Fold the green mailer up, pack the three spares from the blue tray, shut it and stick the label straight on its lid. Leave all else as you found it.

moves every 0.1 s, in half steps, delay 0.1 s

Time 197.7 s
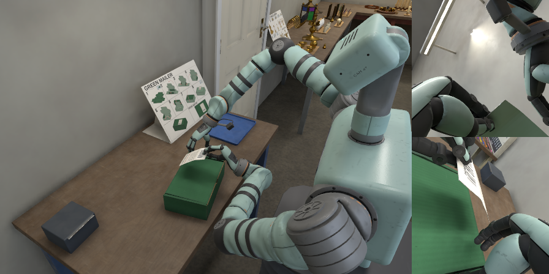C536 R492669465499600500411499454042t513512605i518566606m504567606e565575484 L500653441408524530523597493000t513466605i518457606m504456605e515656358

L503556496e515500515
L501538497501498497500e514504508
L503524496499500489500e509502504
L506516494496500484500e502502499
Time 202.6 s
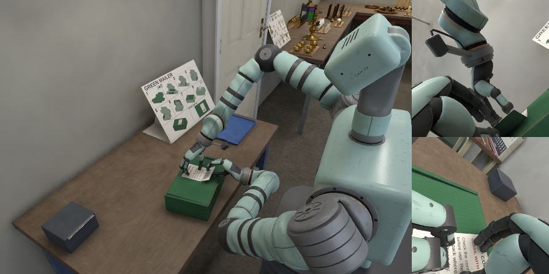C536 R487676444499600499411499454039t513512604i518564605m504564605e552578473 L505672438419553526552585488019t512479605i517448605m504448605e518657358

R501504502i499507500m500507501 L517472456
R503496501i499507500m500507501 L484474426t500497500e471524431
R503486498 L465474412499502498500e454514421
R510478494i500498500 L458476411498504497500
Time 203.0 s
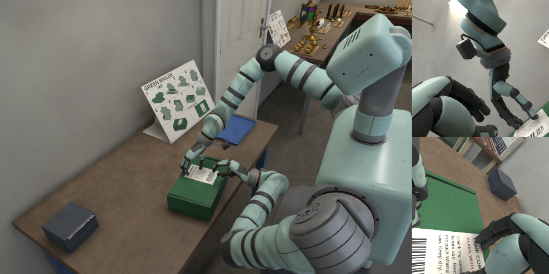C536 R487676445500600499411499454045t513511605i517570606m504569606e552577473 L509666430420553527552585488014t513474604i517448605m504448605e518662350

R528478489i500496500m500497500 L450480418496506497500e449496409
R541486487m500495499 L442484425495508496500e437478411
R539502488 L437486428494512494500
R529514491 L433486429493512492500
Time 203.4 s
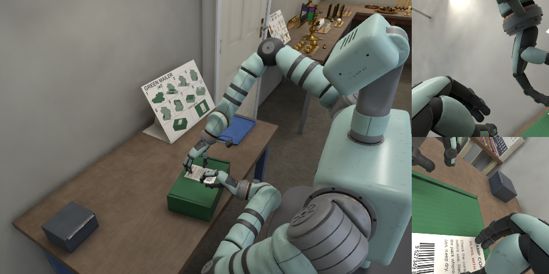C536 R492673443500600500411500454044t513511605i517568606m504569606e554572473 L497662412423557530554582483012t513473604i517448605m504448605e506661330

R515520494 L429488430492512490500
R505520497 L430488431493512492500
R502514499 L433488429493512492500e439390415
L438488434493512492500
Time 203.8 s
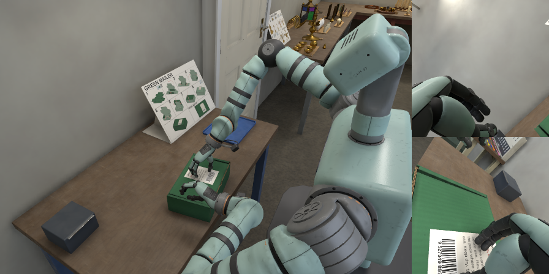C536 R495676442500600500411500454042t513511605i517567606m504566605e554574474 L482660397431563535557578473012t513473604i517448605m504448605e488643311

R504496500i501500500 L462492460496506493500
R505476504
R512448525 L500496500
R526432547
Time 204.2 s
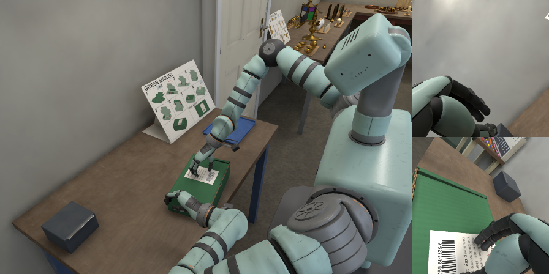C536 R496675442500600500411500454043t513511605i518567606m504567605e555573475 L474659388436567537559574467012t513473604i517448605m504448605e482629300

R536438565
R540452576
R541464582e573492542
R541472587e576504542
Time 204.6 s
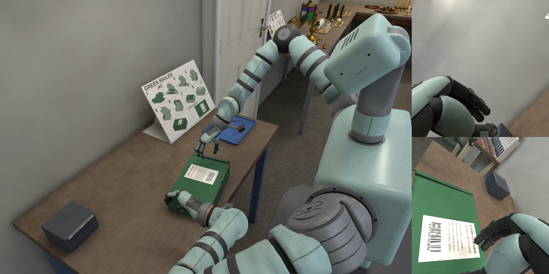C536 R502662455500600500411500454043t513511605i518567606m504567605e568564481 L474659388436567537559574468012t513473604i517448605m504448605e483629300

R541474590
R538474582
R524482548
R510492513
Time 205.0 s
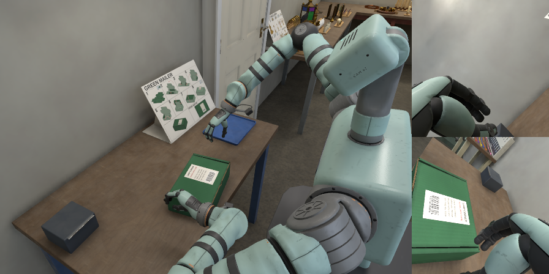C536 R511657474500600500411500454043t513511605i518567606m504567605e585564489 L474659388436567537559574467012t513473604i517448605m504448605e482629300

hold
hold
hold
hold
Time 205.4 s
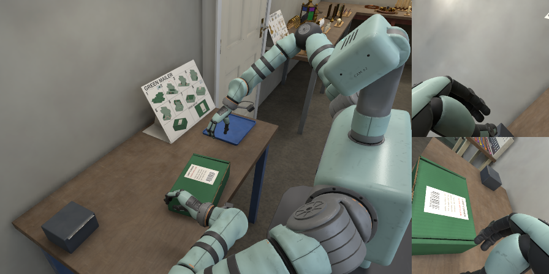C536 R512656476500600500411500454043t513511605i518567606m504567605e587564489 L474659388436567537559574468012t513473604i517448605m504448605e482629300

L503498501
hold
L503498501
hold
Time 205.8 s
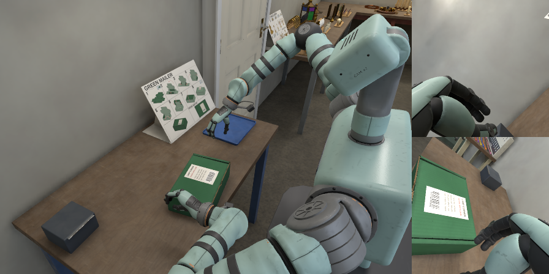C536 R512656476500600500411500454043t513511605i518567606m504567605e587564489 L474659388436567537559574468012t513473604i517448605m504448605e482629300

hold
hold
hold
hold
